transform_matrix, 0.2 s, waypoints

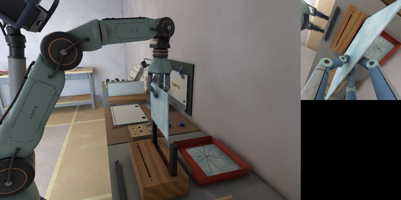R 465 118 1175, -4 1 -100, 100 -1 -4, 0, tips 0 -10 146, 5 4 145, -6 4 145. Base. Camera 239 -539 1374, 26 92 -30, 96 -28 -2
matrix: 0.006 0.999 -0.042 0.465 1.000 -0.006 0.006 0.118 0.005 -0.042 -0.999 1.175; gripper: 0.000; thumb: 0.000 -0.010 0.146; index: 0.005 0.004 0.145; middle: -0.006 0.004 0.145
base: 0.000 0.000 0.000

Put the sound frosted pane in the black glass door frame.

matrix: 0.007 0.999 -0.039 0.476 1.000 -0.006 0.005 0.117 0.005 -0.039 -0.999 1.178; gripper: 0.011; thumb: 0.000 0.007 0.135; index: -0.016 -0.009 0.129; middle: 0.014 -0.008 0.129
